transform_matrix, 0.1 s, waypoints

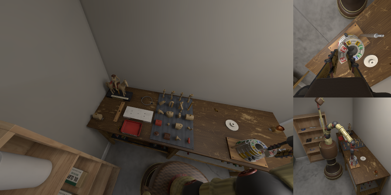R 401 -547 1025, -1 0 -100, 60 80 -1, 30. Base. Head 16 52. Camera 48 204 1767, 59 17 -79, 27 -96 0
matrix: -0.800 0.600 -0.009 0.401 0.600 0.800 -0.005 -0.547 0.004 -0.009 -1.000 1.025; gripper: 0.030
base: 0.000 0.000 0.000
head: 0.272 0.909

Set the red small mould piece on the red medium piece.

matrix: -0.800 0.600 -0.009 0.401 0.600 0.800 -0.004 -0.546 0.005 -0.009 -1.000 1.022; gripper: 0.018
base: 0.000 -0.001 0.000
head: 0.268 0.909
